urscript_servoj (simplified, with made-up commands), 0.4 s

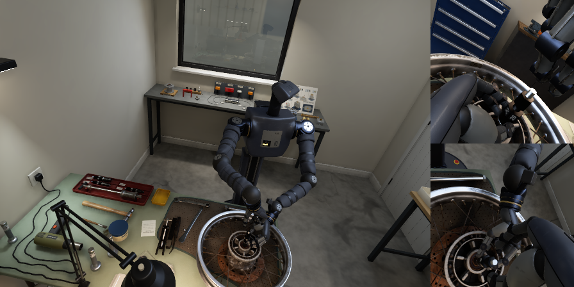R joints 80 25 -55 48 85 -108 -92, 632 -238 281, 11 -23 -97, -41 88 -25, 37, tips 15 21 124, 24 73 125, 6 73 125, -10 40 66, -21 39 59. L joints 53 -2 -74 62 2 -24 128, 640 -225 170, 15 -91 -40, -98 -17 3, 17, tips 15 -31 123, 24 -64 125, 5 -63 124, -10 -42 56, -22 -41 51. Torso joints 725. Base. Camera 1316 -570 1157, -83 16 -54, 12 99 11
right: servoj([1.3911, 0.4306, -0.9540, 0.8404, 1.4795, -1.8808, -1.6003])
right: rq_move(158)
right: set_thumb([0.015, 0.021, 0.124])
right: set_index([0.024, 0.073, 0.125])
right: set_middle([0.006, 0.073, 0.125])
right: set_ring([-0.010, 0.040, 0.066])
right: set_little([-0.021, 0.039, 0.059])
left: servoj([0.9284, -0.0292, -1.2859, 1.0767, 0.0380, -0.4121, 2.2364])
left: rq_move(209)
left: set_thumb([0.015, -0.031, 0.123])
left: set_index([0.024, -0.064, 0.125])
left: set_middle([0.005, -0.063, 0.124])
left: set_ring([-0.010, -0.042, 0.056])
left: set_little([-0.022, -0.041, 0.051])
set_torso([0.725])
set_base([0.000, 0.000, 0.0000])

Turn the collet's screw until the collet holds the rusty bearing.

right: servoj([1.4380, 0.3496, -0.9949, 0.6852, 1.4511, -1.9301, -1.8728])
right: set_index([0.024, 0.072, 0.126])
right: set_little([-0.020, 0.039, 0.060])
left: servoj([0.9284, -0.0297, -1.2879, 1.0726, 0.0408, -0.4108, 2.2357])
left: rq_move(248)
left: set_thumb([0.019, -0.062, 0.110])
left: set_index([0.022, -0.048, 0.119])
left: set_middle([0.005, -0.048, 0.117])
left: set_ring([-0.011, -0.042, 0.056])
left: set_little([-0.021, -0.041, 0.051])
set_base([0.000, 0.000, -0.0004])
